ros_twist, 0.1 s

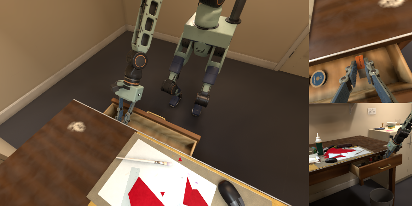R 726 -131 57, 58 0 -82, 0 -100 0, 21. Camera 974 160 638, -55 -29 -78, -47 89 0

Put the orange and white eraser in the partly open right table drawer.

twist: {linear: {x: 0.023, y: -0.002, z: -0.066}, angular: {x: 0.00, y: 0.00, z: 0.00}}
gripper: {position: 0.000}
